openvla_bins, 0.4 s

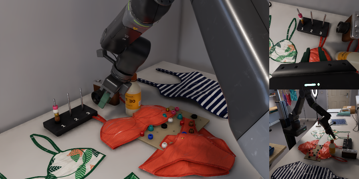R -99 41 843, -45 70 56, 37 -42 83, 28. Base. Camera 526, -1 -90 -45

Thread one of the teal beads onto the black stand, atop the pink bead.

198 145 130 128 128 128 65 128 128 128
